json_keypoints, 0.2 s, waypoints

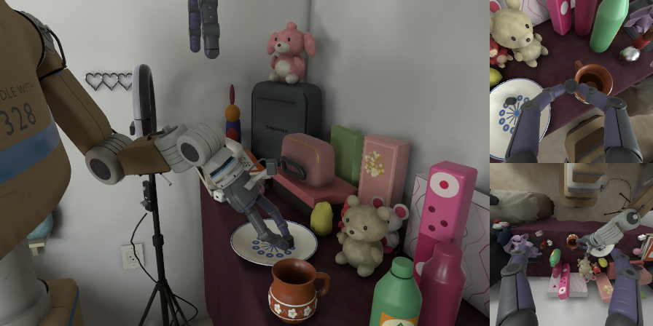R 336 -86 482, 0 0 -100, 0 100 0, 126, tips 0 -74 146, 0 74 147. L 484 -17 131, 58 -29 -76, -45 -89 -1, 18, tips 0 18 146, 0 -17 147. Camera 267 -577 496, 23 91 -34, 97 -25 0
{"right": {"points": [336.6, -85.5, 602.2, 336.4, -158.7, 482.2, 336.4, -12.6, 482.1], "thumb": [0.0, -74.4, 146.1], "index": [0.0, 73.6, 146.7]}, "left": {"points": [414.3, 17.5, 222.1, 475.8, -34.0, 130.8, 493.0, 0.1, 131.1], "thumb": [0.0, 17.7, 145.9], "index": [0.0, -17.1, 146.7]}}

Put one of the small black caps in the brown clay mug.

{"right": {"points": [336.4, -86.1, 602.1, 336.3, -159.2, 482.1, 336.3, -13.1, 482.1]}, "left": {"points": [405.3, -23.3, 214.8, 470.9, -73.3, 126.9, 482.4, -53.2, 127.1], "thumb": [0.0, 12.7, 143.9], "index": [0.0, -10.0, 144.5]}}
